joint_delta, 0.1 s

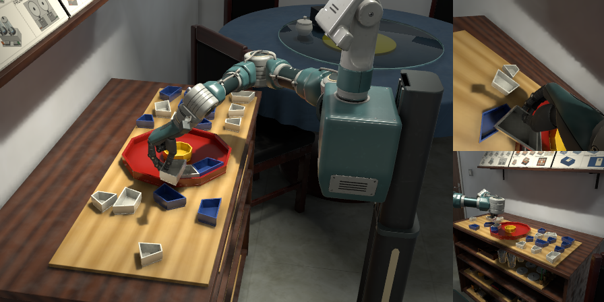R joints 79 50 -83 121 49 -82 74, 520 -109 107, -3 0 -100, 100 -3 -3, 0, tips 15 40 124, 23 54 125, 6 53 125, -10 43 56, -22 42 51. Torso joints 656. Base. Camera 174 1240 944, 11 -86 -49, -99 -14 3

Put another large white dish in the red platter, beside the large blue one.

R488602515546528533451500t502518493i498491497m500492496r500500500l501499500 B500500500
